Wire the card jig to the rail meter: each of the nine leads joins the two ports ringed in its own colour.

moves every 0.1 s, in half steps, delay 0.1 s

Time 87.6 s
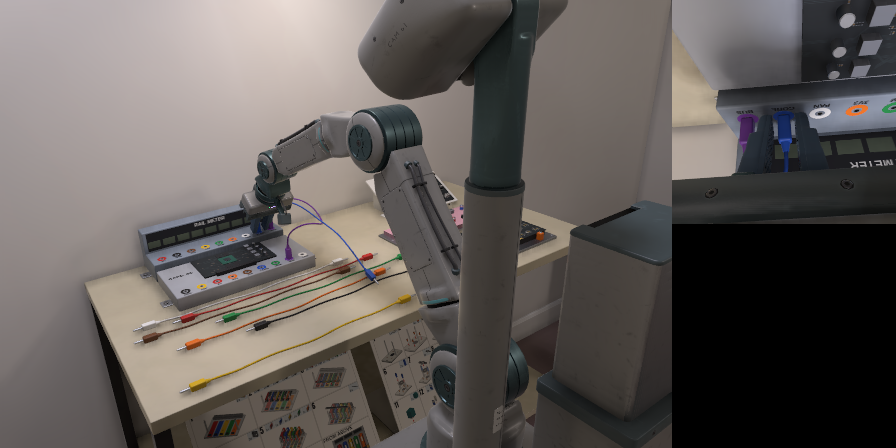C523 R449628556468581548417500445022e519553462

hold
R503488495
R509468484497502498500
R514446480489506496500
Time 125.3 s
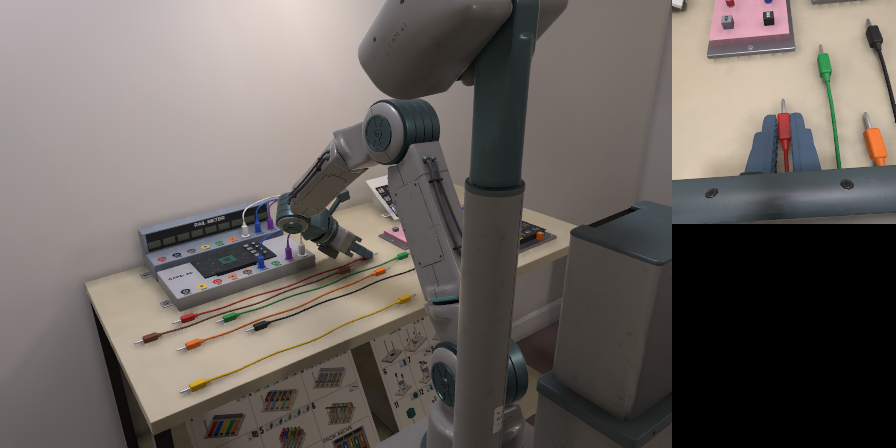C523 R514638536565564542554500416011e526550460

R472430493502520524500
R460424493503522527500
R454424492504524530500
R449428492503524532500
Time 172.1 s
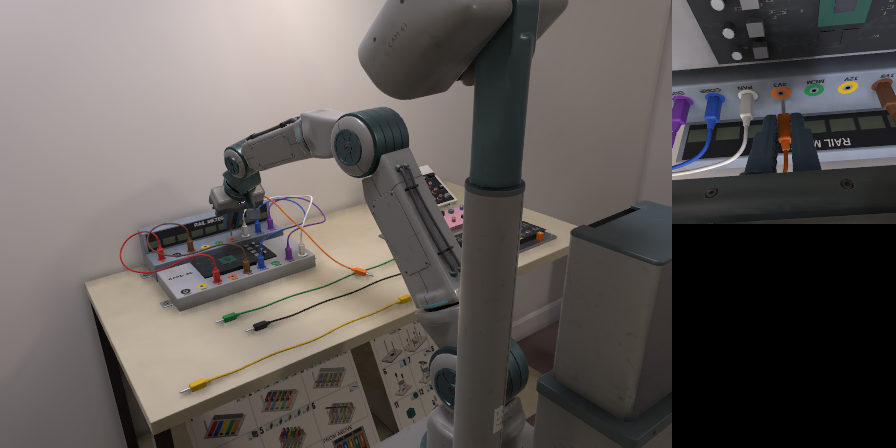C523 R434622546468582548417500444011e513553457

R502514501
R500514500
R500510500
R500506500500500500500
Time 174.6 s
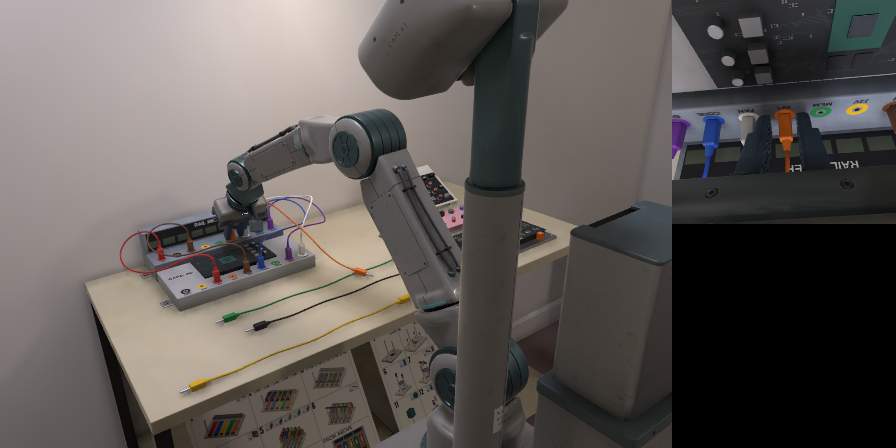C523 R435628546468581548417500444022e512554458

R511458481493496496500
R512438479485490489500
R512430479478484483500
R525432480474480481500
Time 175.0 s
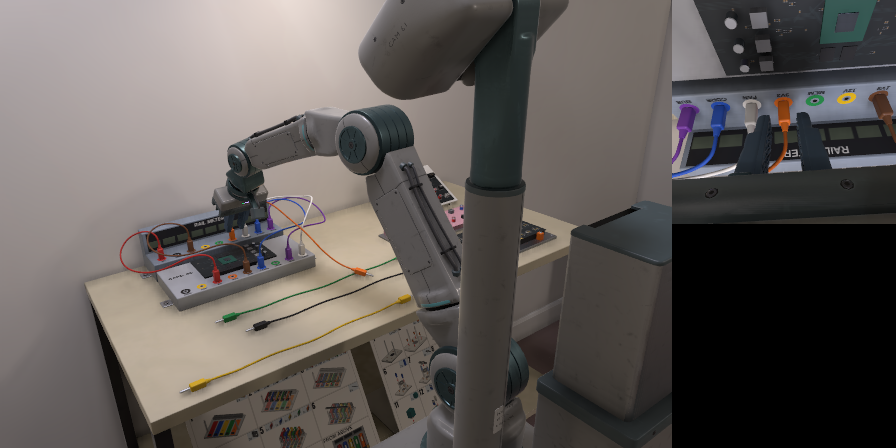C523 R437620543469585543419500441022e515552457

R541438477474480481500
R560454472475480479500
R572474470476480477500
R582490469476482477500
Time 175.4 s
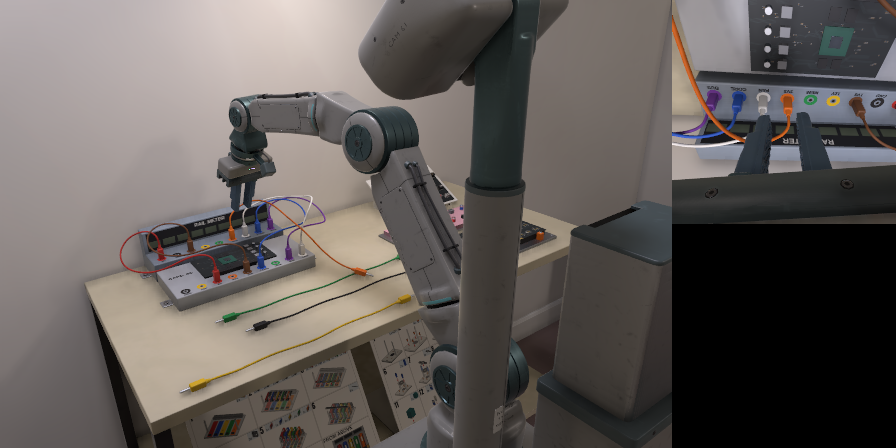C523 R445607538479595523428500430022e518553461

R583496467477482475500
R583504467480482475500
R585508468480480475500
R587512469480482475500
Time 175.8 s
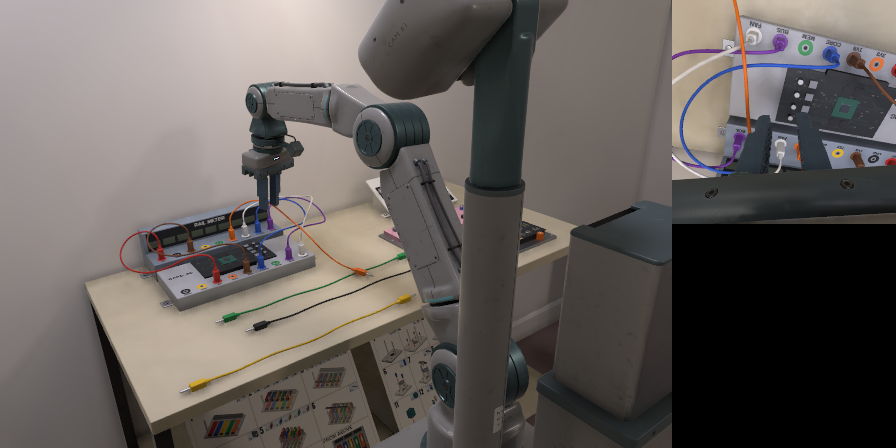C523 R463606531494600505438500421022e522551461

R586516471481482473500
R582522469482482471500
R580528472483480469500e514496499
R579534474485480470500
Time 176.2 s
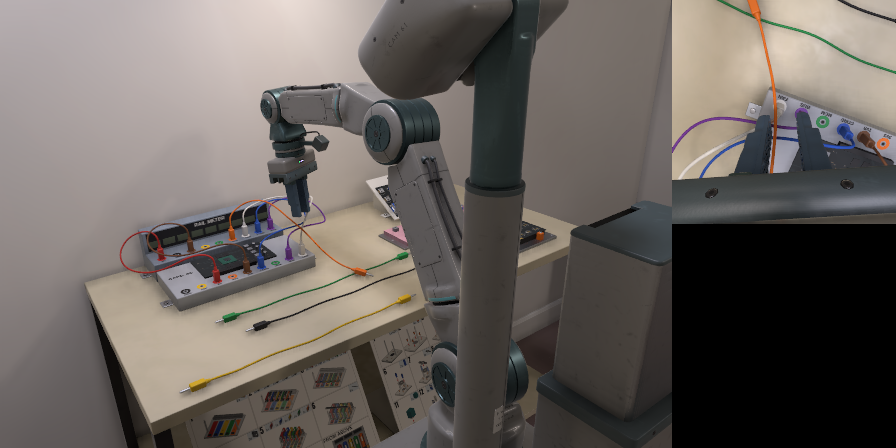C523 R481609525513599492450500413022e526550460

R577538475486482471500
R575538474487482470500
R568540477487482470500
R553548484488482472500
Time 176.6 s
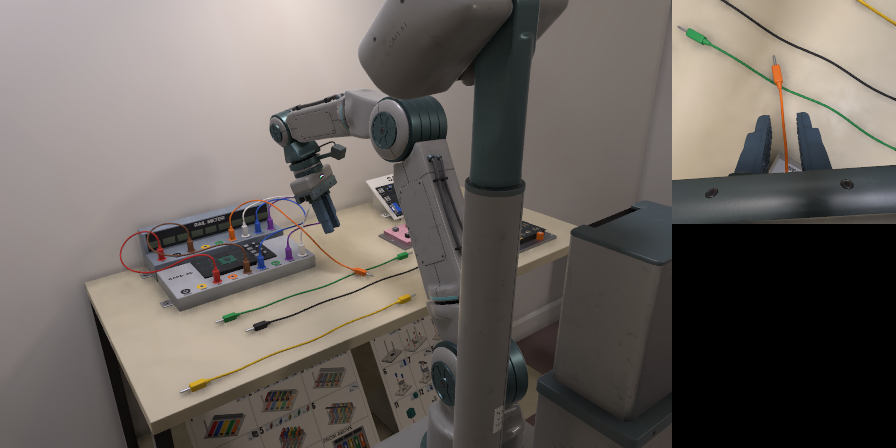C523 R497617520536592485463500407022e528548459

R535550490491484476500
R518534497496492484500
hold
R501500498500500500500
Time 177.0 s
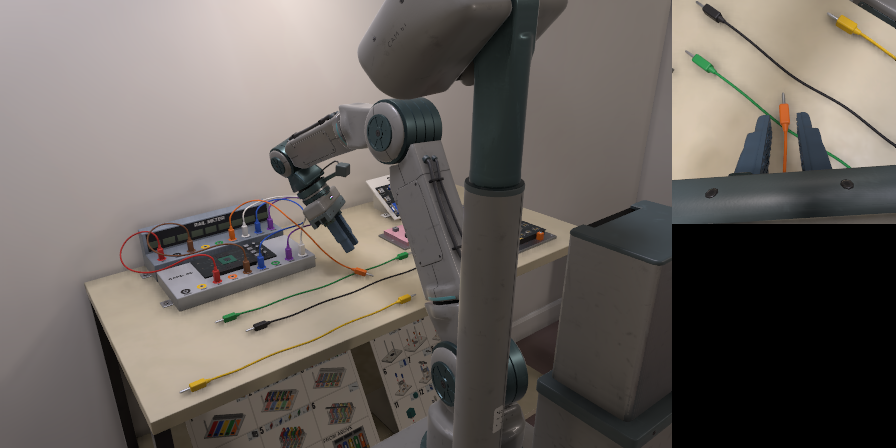C523 R506626517553583484472499404022e526550461

hold
R501504498
R508524498501500503500
R516544496502500504500
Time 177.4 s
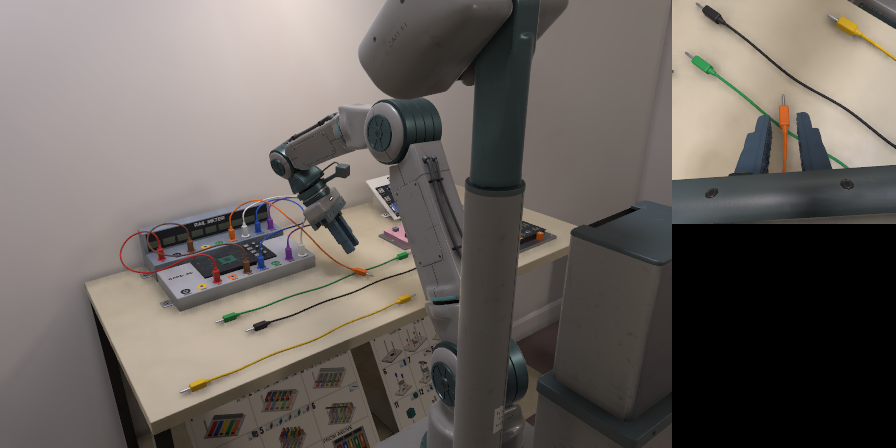C523 R506626517553583484472499404022e526550461

R519550495502502504500
R514544496
R508532498
R503520499
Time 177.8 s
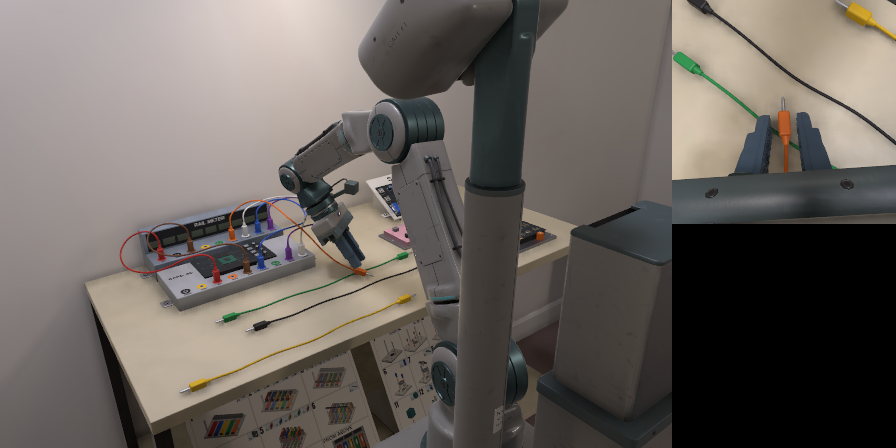C523 R509636516551585485472500404022e527550461

R501510498
hold
hold
hold
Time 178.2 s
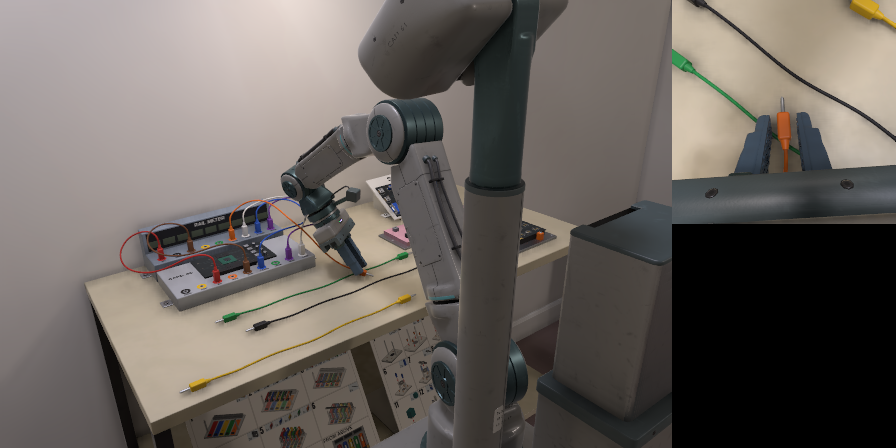C523 R510639516551585485472500404022e527550462

R499500502500500500478
hold
R500500500
hold
hold
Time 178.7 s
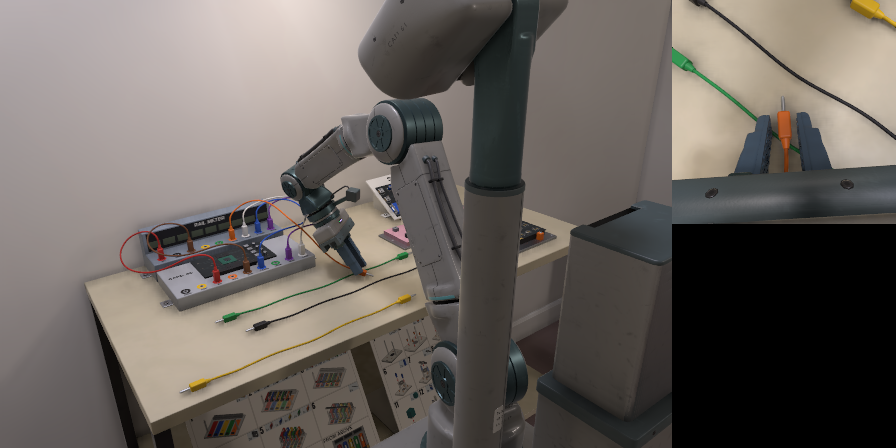C523 R510639516551585485472500404011e527550462

hold
R498488499501502505500
R493466496504506514500
R484452488506512522500
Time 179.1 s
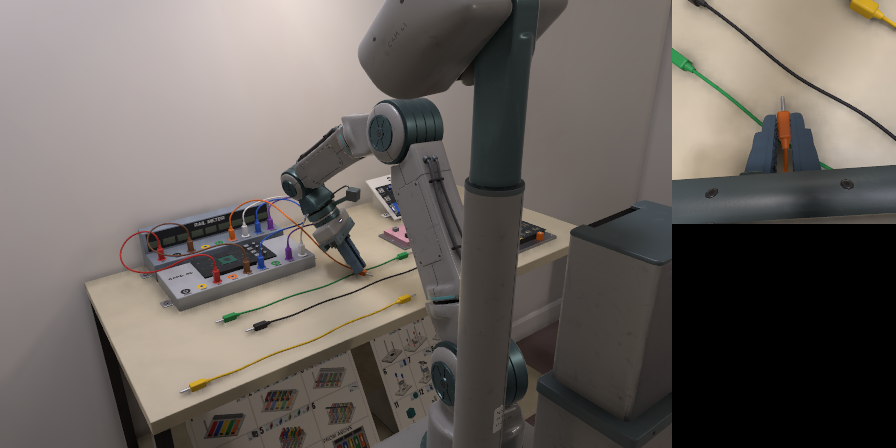C523 R509638516550585485471500404011e528550461

R469452478510516527500
R458458469511516529500
R451462465513516530500
R446468465514518529500
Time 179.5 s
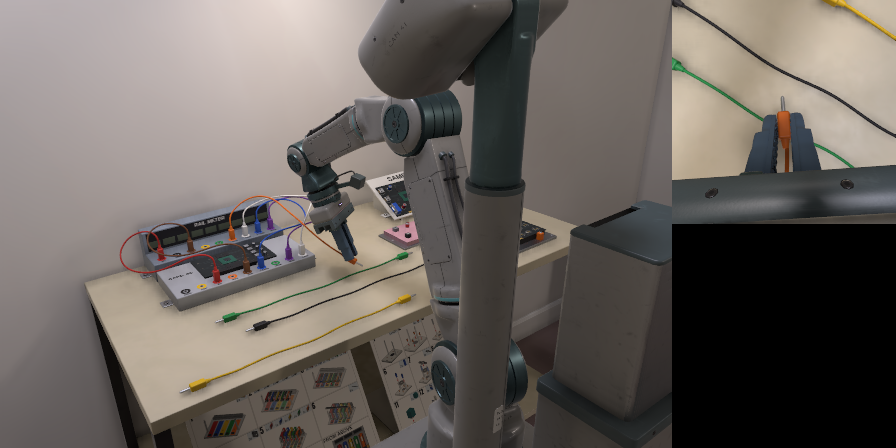C523 R503628512532594487462500407011e533544452

R443470467515518530500
R439472470515518530500
R437472473516518528500
R434476478516516528500
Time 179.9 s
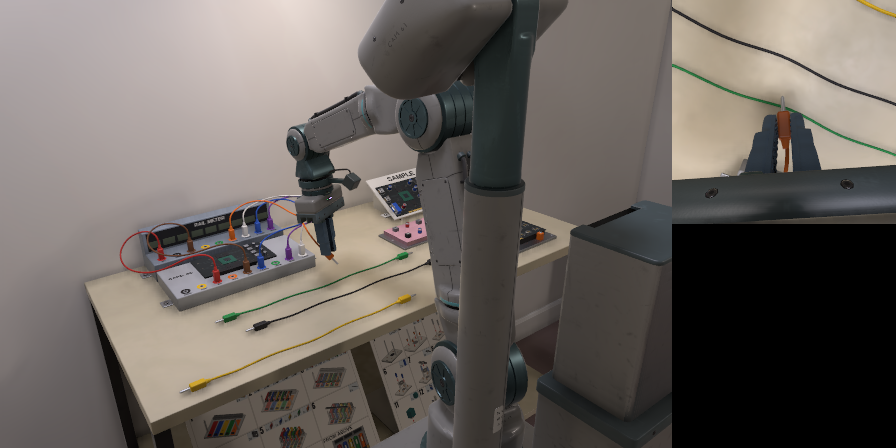C523 R491622504509599495450500413011e537540440

R431480484519516527500
R430484490519518527500
R428486493520518525500
R428490500520516525500
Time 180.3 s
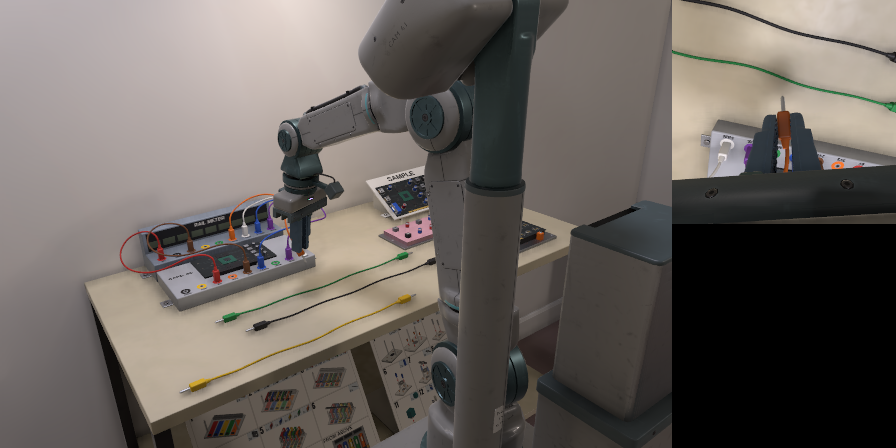C523 R477617500489599508440500420011e539538432

R426492504523516525500
R426496508523516525500
R427496511524518523500
R430498513525518521500
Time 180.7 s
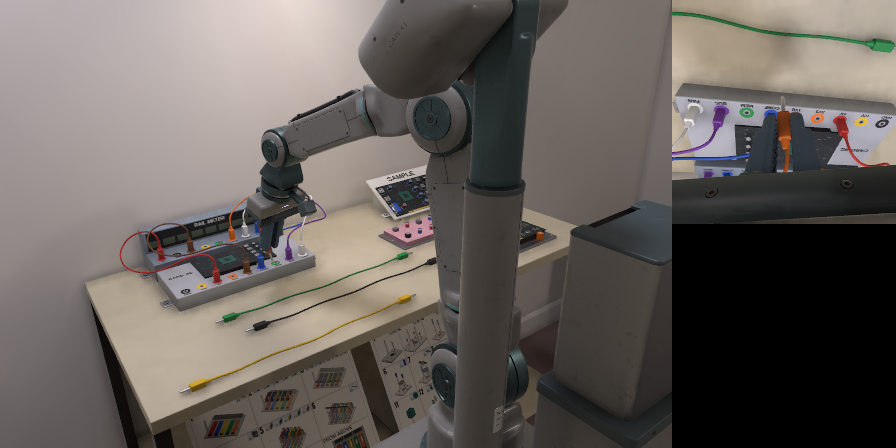C523 R461615501474593526430500428011e539537429

R430498510527516522500
R438508511527516522500
R452524512526518519500
R470538508521516516500
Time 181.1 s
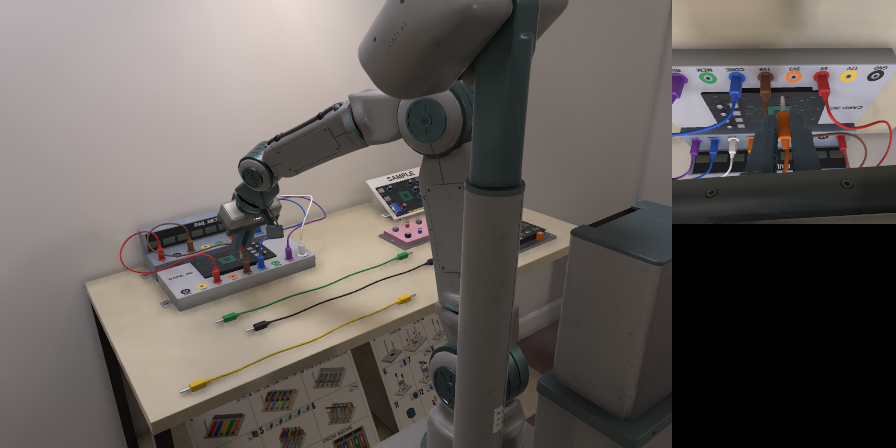C523 R446616503464581546422501438011e535538430

R486538504516510512500
R499528502512506507500
hold
hold
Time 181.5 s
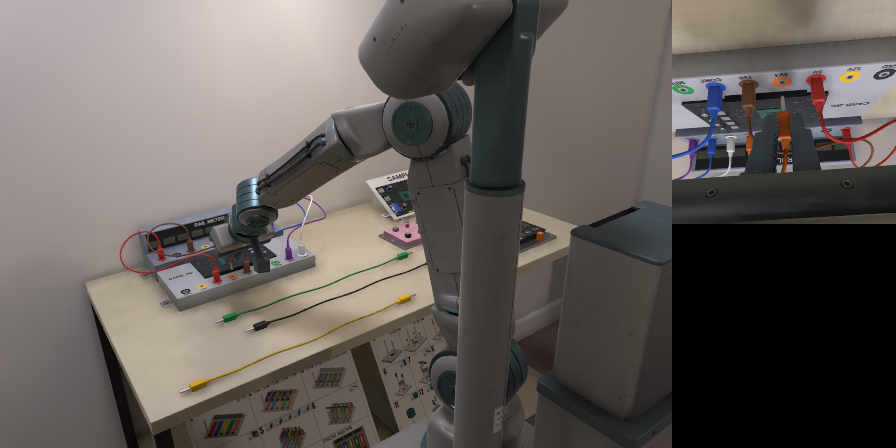C523 R442623504461571559417501444011e531539430

hold
hold
R500500500
hold
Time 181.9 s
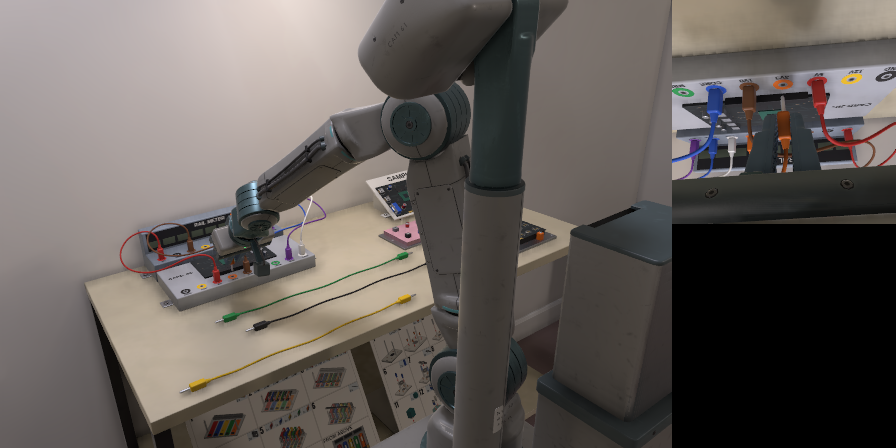C523 R442623504461571559417501445011e531539430

hold
R500506500
R498514499
R497518501
R500516500
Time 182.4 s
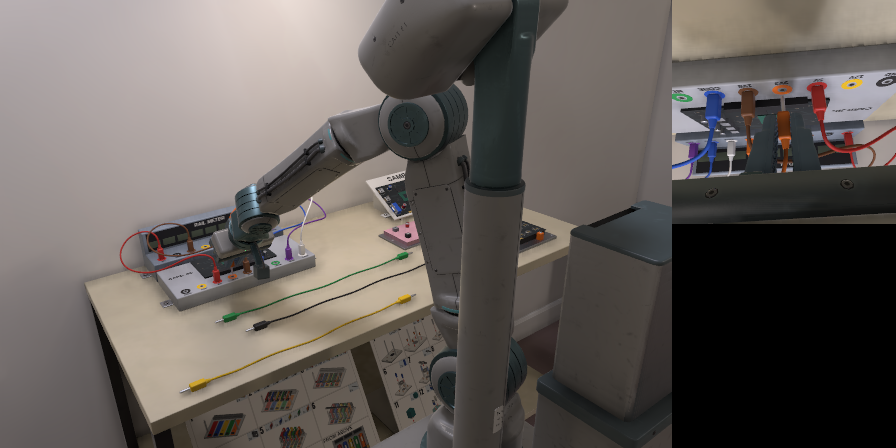C523 R442625504461571559417501445011e530539431

R502514501
R500512500
R500508500
hold
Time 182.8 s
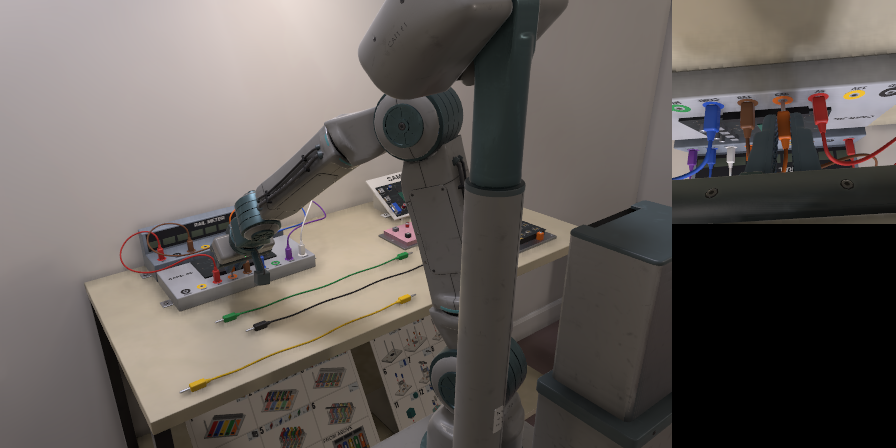C523 R442628504461570559417501445011e528539432

R500504500
hold
R500506500
R500514500
R499526502
R497534505
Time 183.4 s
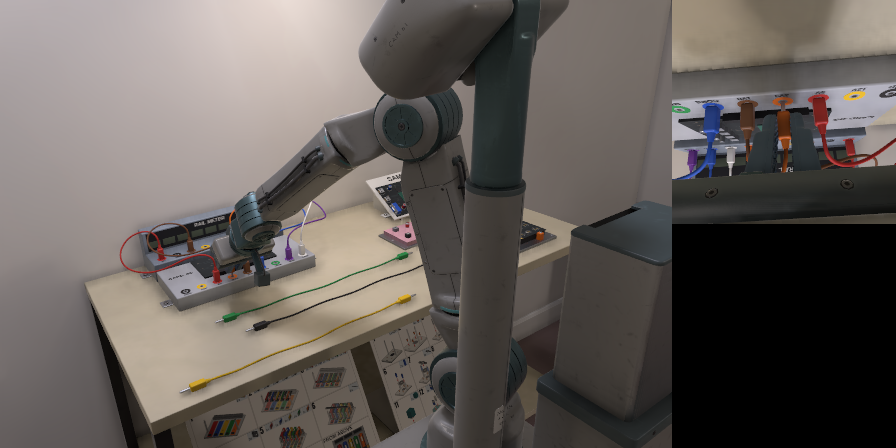C523 R442628504461570560417501445011e528539432

R496536507
R496536507
R499528502
R500522500
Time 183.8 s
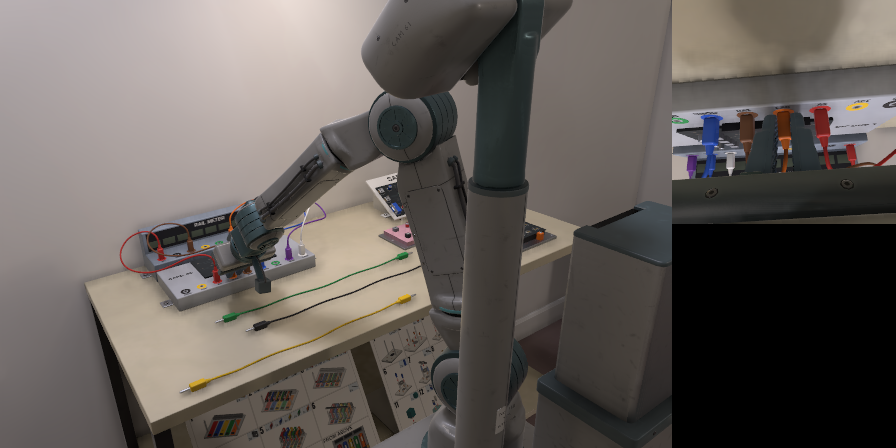C523 R442631504460569561417500445011e526540432

R500512500
R500506500
R501500498
hold
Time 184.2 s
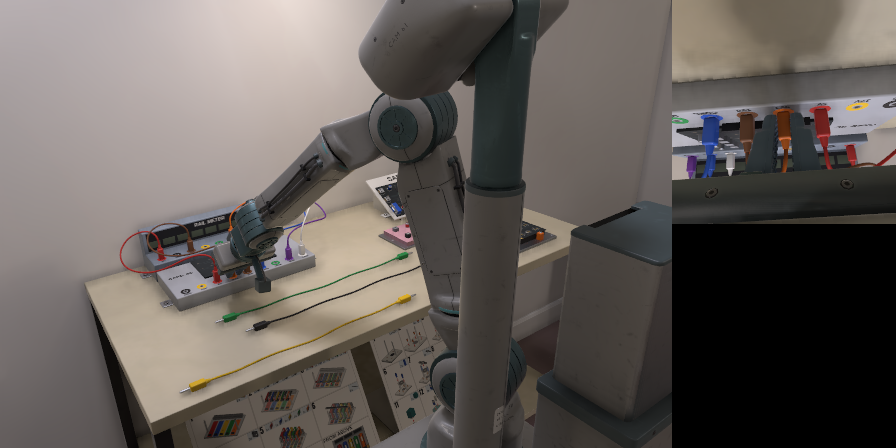C523 R442631504460570560417500445011e527540432

R501500498498500499500
hold
hold
R501500498498500499511
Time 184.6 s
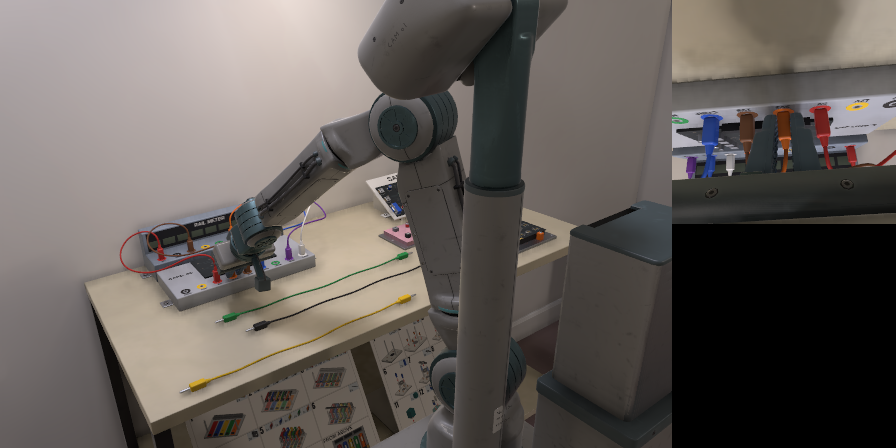C523 R441631505461570559417500445011e527540432

hold
hold
hold
R504494498
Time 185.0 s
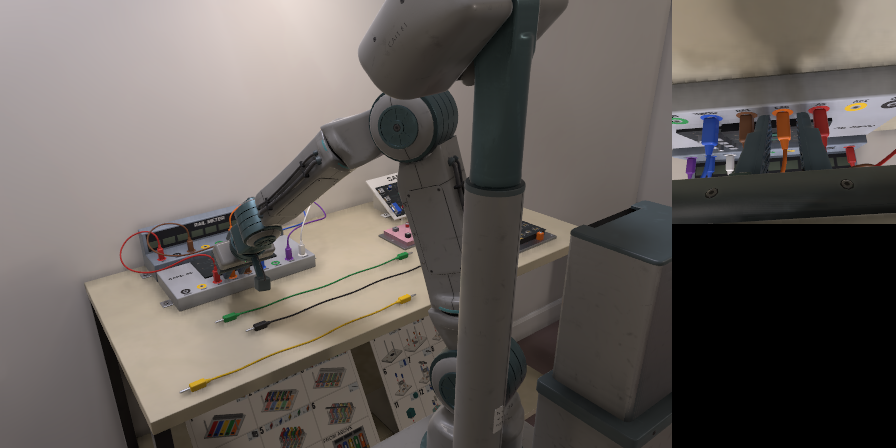C523 R442631504461571559417500444022e527540432

R508482491495504501500
R512476484486510501500
R511482485477516500500
R508490486471520502500
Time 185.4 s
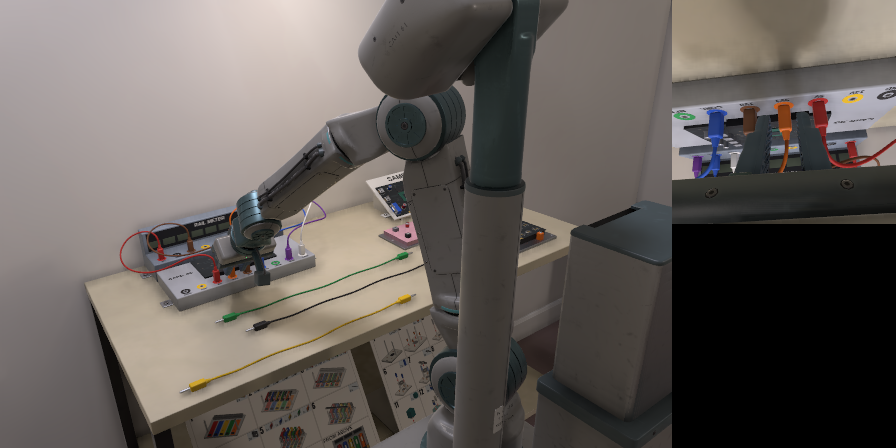C523 R443628502463573557415497447022e530539431

R505494487468520503500
R506494485467520504500
R506494485467522504500
R505496482467522504500
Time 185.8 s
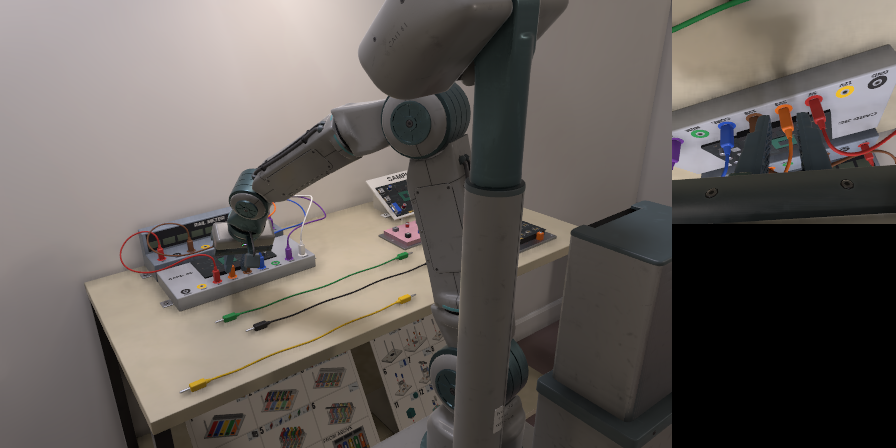C523 R445626500469584544408486462022e531539433

R505498482467522504500
R507498483467520504500
R508498482467520504500
R506500481467522504500
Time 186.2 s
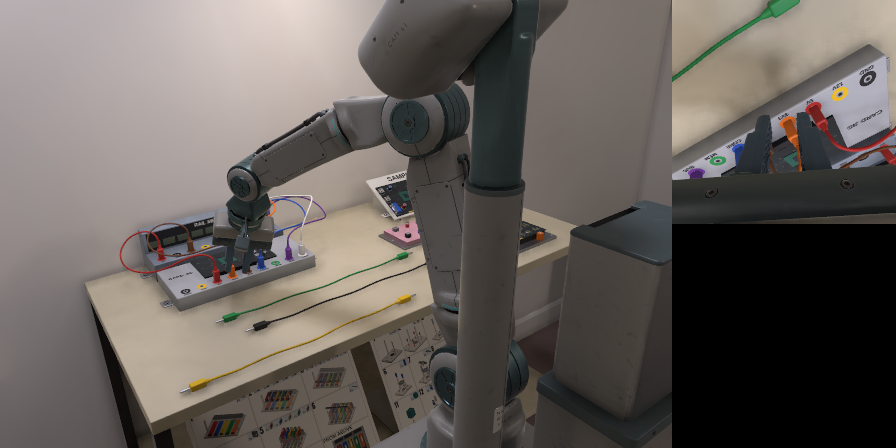C523 R446625496472592528405476482022e531539435

R504500481467522504500
R504502481469520505500
R505502482468520507500
R505500480468520507500
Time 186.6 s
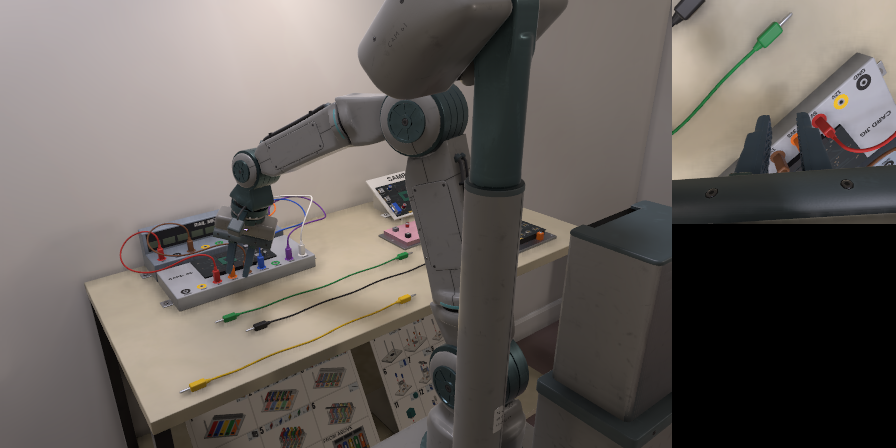C523 R447625492472595510404471504022e531540437

R504500481468522507500
R504500481468522507500
R505500482468520507500
R504500481468520507500
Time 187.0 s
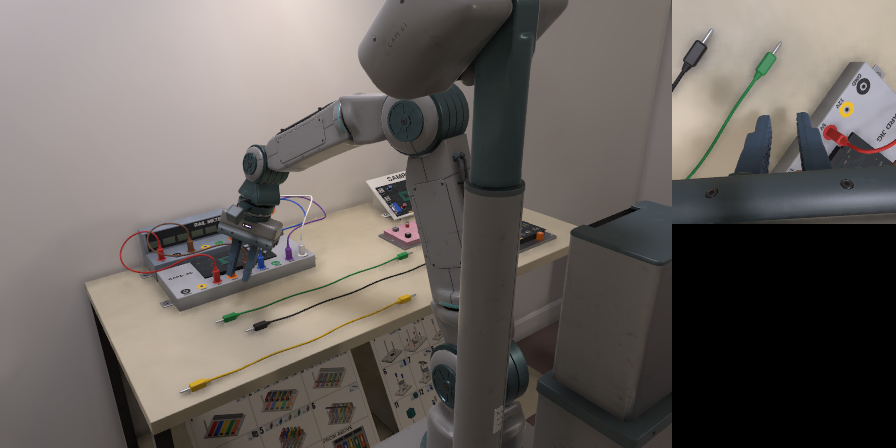C523 R448625488467594492408470526022e532540440

R503500483468520507500
R503500483468520507500
R503500483470520508500
R503500483469522510500
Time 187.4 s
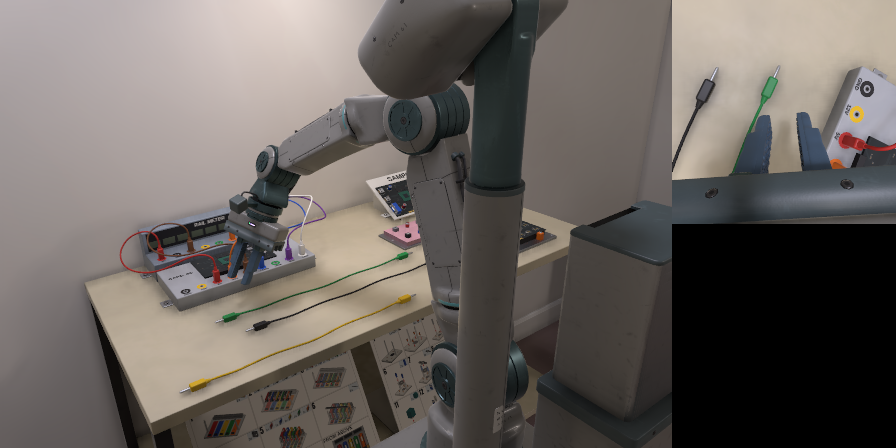C523 R449625484460588476415473546022e533541442

R502500485469522510500
R501502487467520509500
R501506487469520510500
R501508491469522510500e511504520
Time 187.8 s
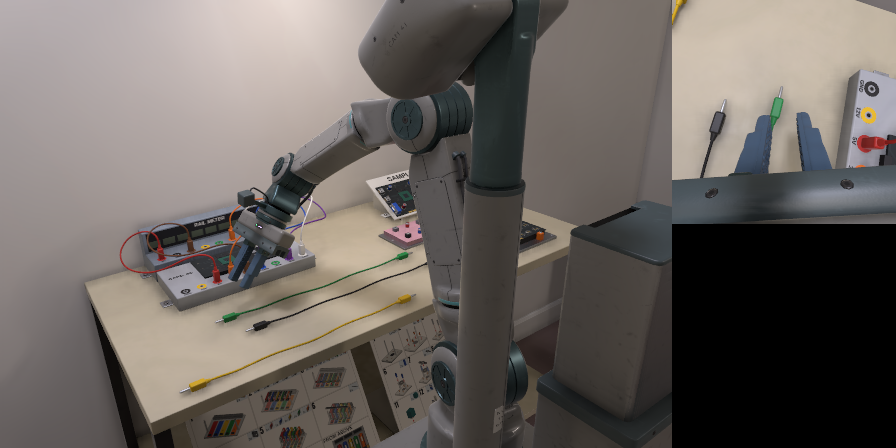C523 R449626480449578464425481564022e534541445

R500506493469522510500
R498508496469520510500
R496510495471520511500
R497508501476518509500
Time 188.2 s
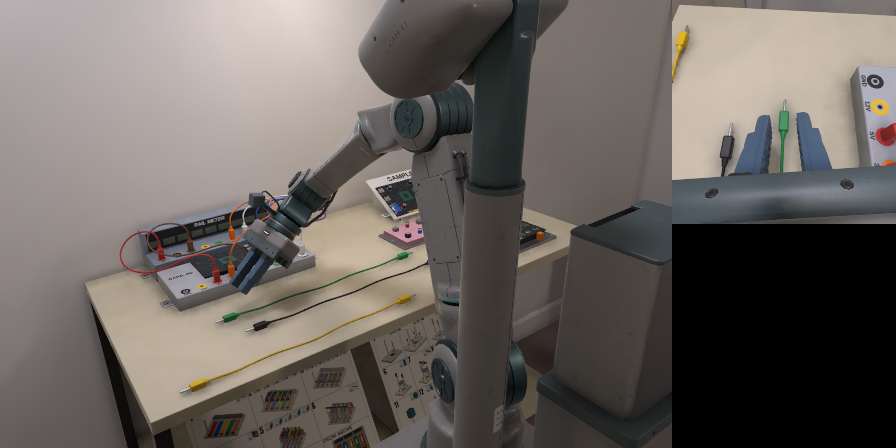C523 R449627479438565456438493578022e535543449

R499504502486510504500
R500500500
hold
hold
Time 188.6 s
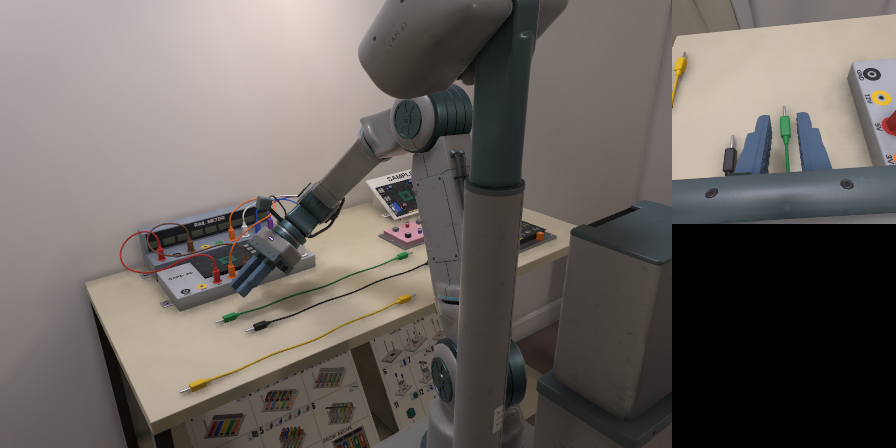C523 R449628479432557455445500583022e536543452

R489522491
R478542485499502502500
R477546484
R485538489
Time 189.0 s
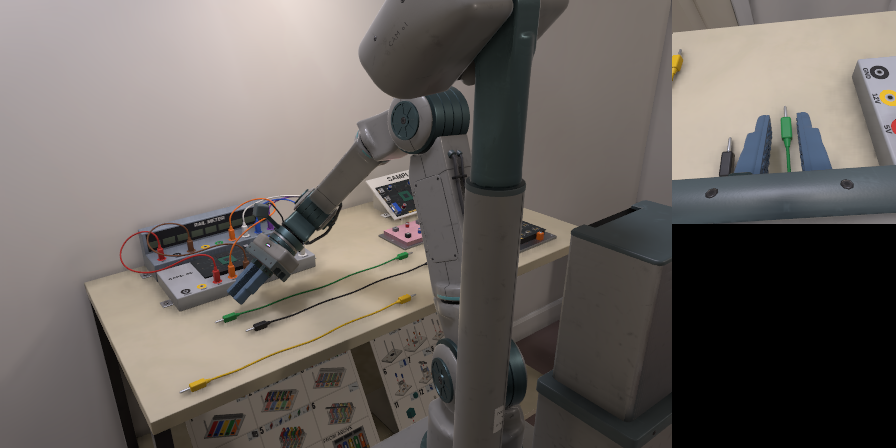C523 R446633477431557455445500584022e534545454

R491530492
R497520498
R500508500
R500502500
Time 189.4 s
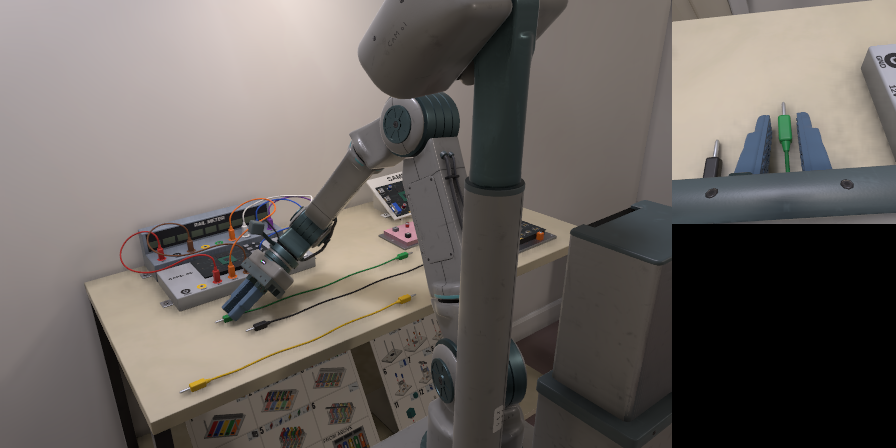C523 R444639475431557455445500584022e532547458

hold
hold
R500500500500500500478
hold
hold
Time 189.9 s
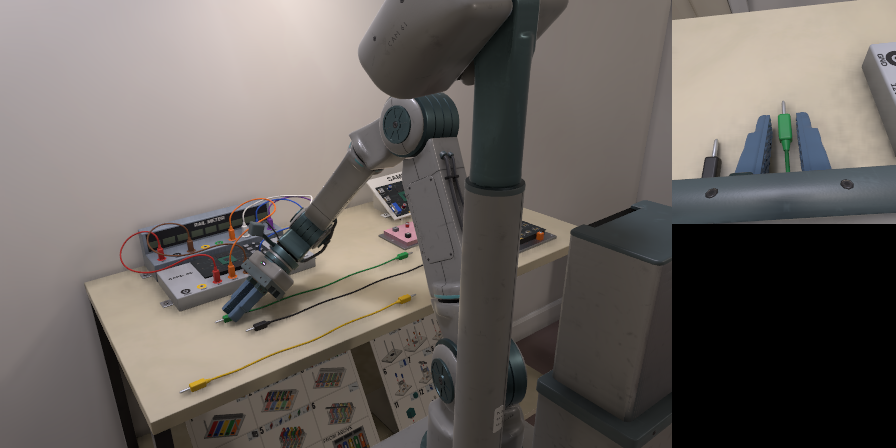C523 R444640475431557455445500584011e532547458

hold
R502488501505496499500
R502466504512490495500
R500450507520484493500
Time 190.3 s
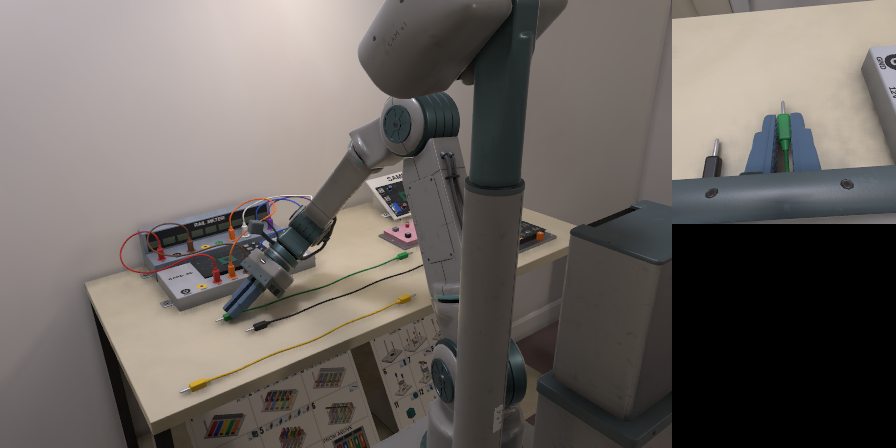C523 R444638475432558455444498582011e532547457

R497446517526480492500
R495446525527476490500
R494448531528476491500
R494452535528478491500
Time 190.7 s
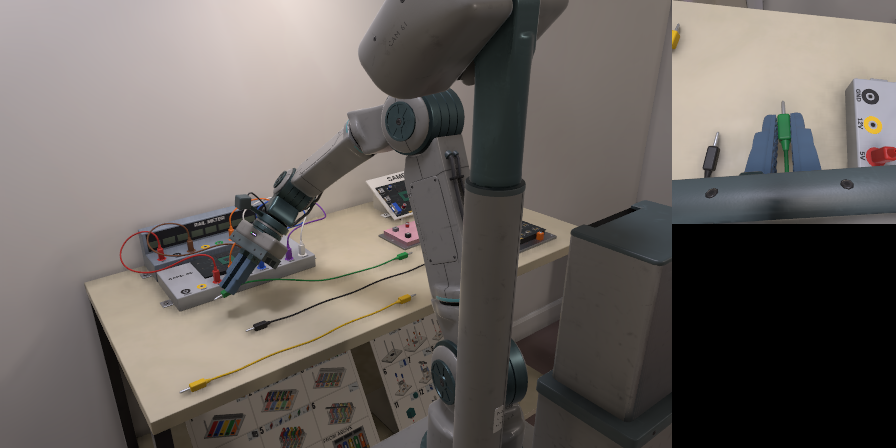C523 R444626480443571457431488571011e532544451

R494450535528478491500
R493450537527476493500
R493452537527476493500
R492454539528478491500
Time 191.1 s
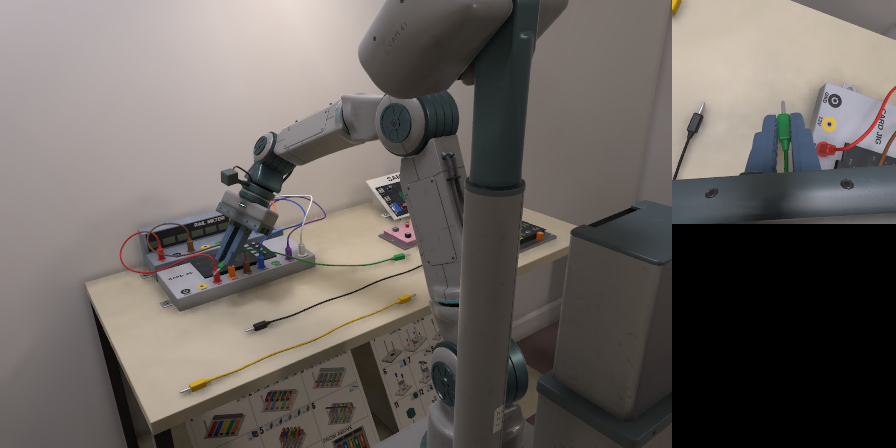C523 R442616488455582465419479555011e530544449

R491454541530478492500
R490456545529478494500
R488460549529478494500
R486464552529478494500
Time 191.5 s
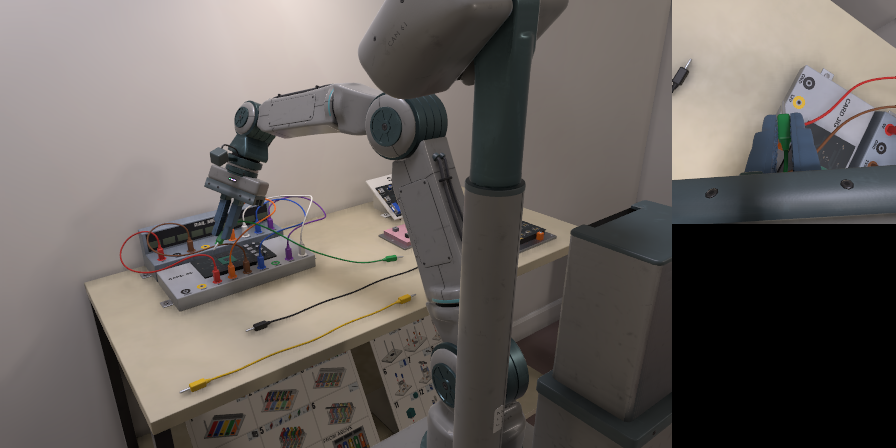C523 R440606497464591477410474536011e526545451

R485468554529476494500
R487472559529476494500
R483478562529478494500
R482484563529478494500
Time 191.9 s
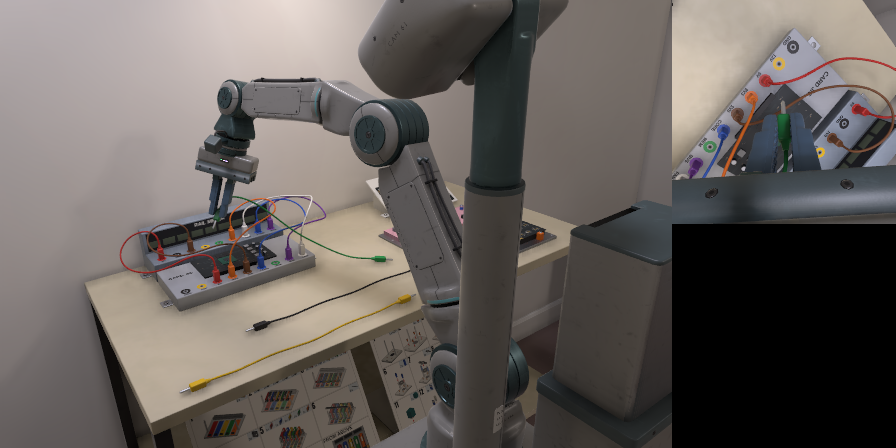C523 R437599509472596492405473514011e520549456

R481492565530478496500
R483496566530478496500
R483500566530478496500
R480504567530478496500
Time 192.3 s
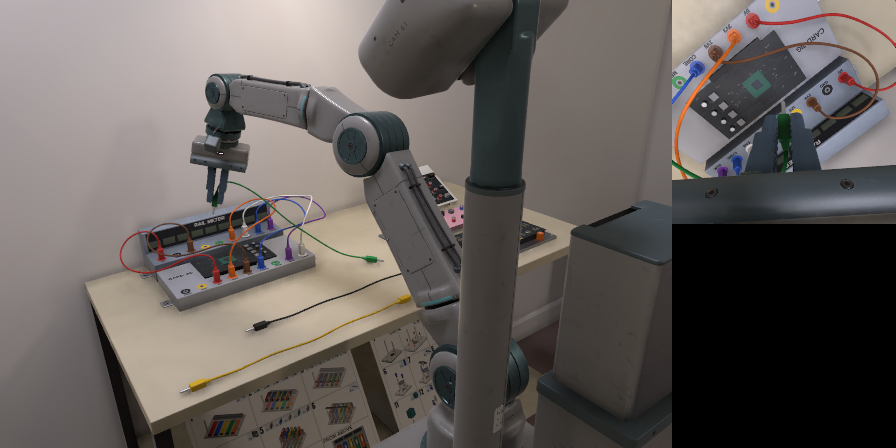C523 R433597523475597508403476492011e514555461

R480510567530478496500
R481520561530476496500
R485530554530476496500
R489542540532478497500
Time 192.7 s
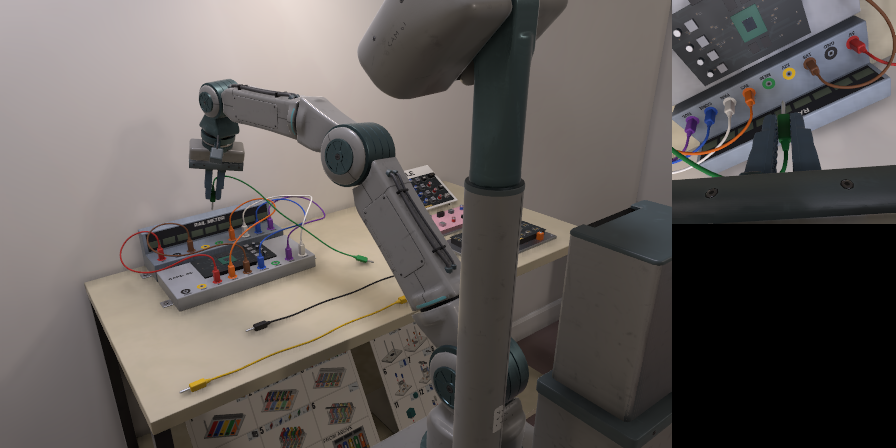C523 R429600536475594524406483471011e509560465

R494554522532478497500
R499560506529478498500
R501560503529478498500
R501554503524480498500
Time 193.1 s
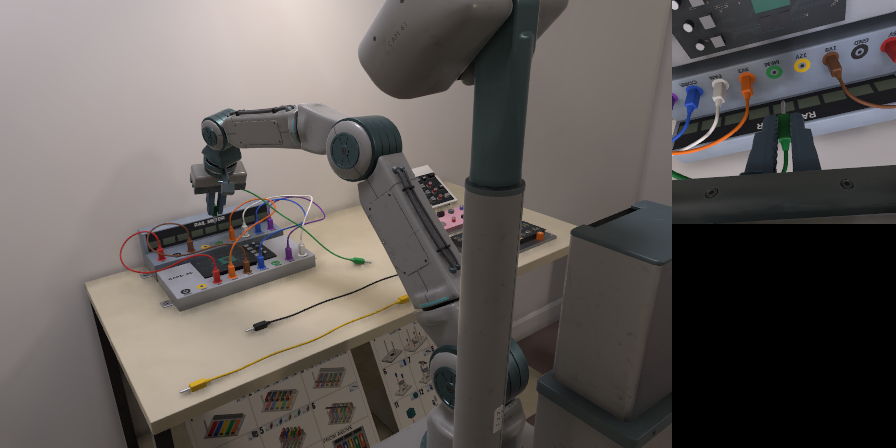C523 R428612541472587540412493453011e511556462

R499546502519486499500
R499532502512492500500
R500514500
hold
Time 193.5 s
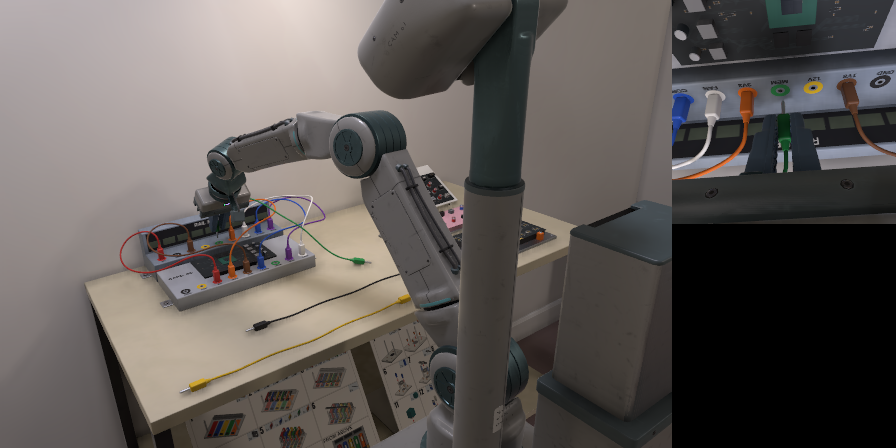C523 R427621541468582548417500444011e512554459

hold
hold
R502506501
R503514502
R502518501
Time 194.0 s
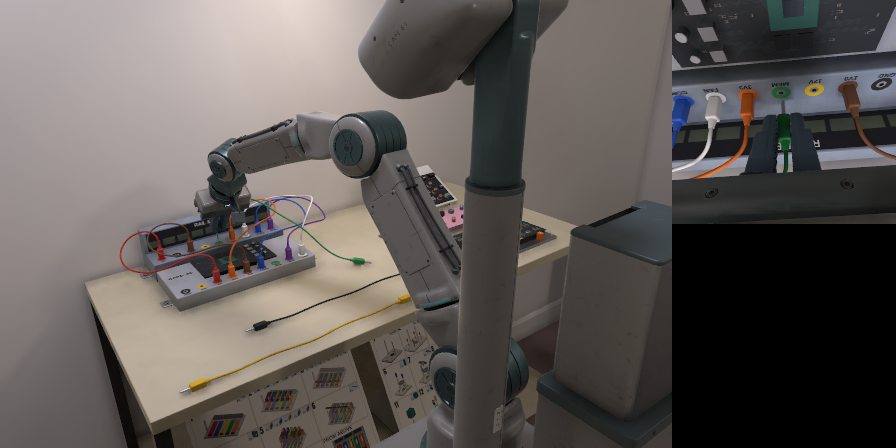C523 R428622541468582548417500445011e512554459

R500516500
R500514500
R500512500
hold
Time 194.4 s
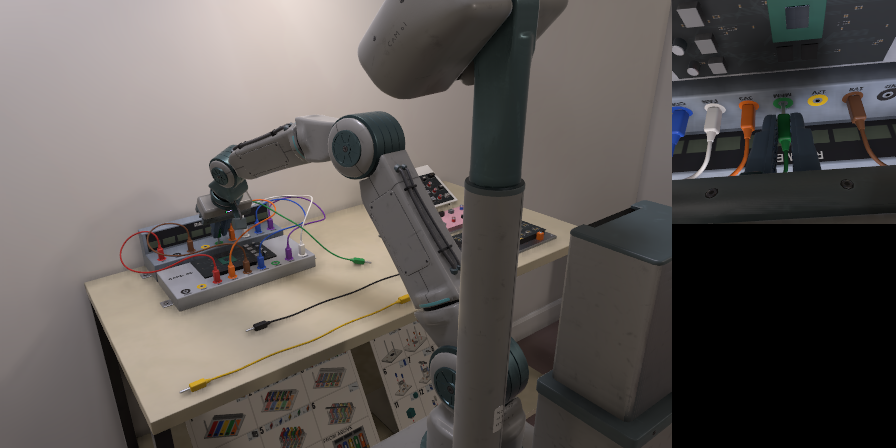C523 R428625542468582548417500445011e512555459

hold
hold
R500516500
R499528502
R498538503e497512514
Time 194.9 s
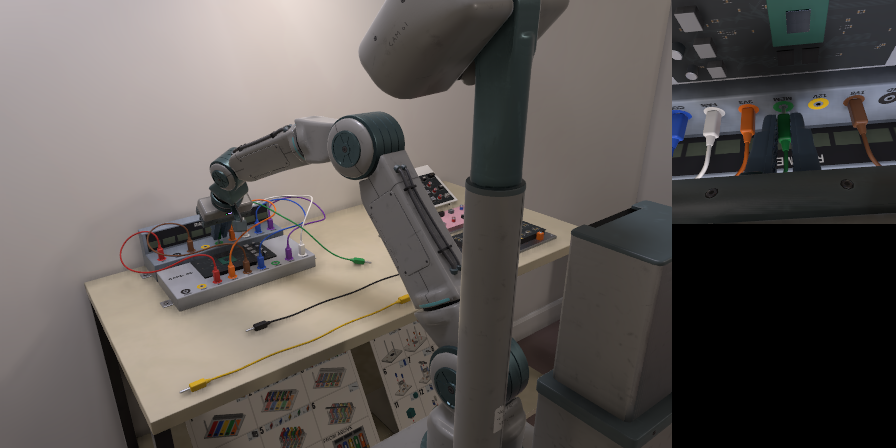C523 R428626542468581548417500444011e512555459

R497538505
R497538505
R500528500
R500520500
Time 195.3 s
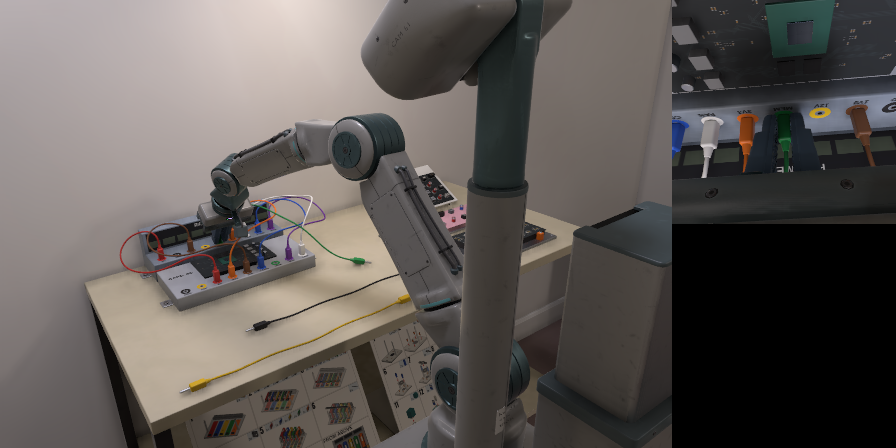C523 R427628542467581549417500444011e511556461

R500510500
R501504498
R501498498
hold
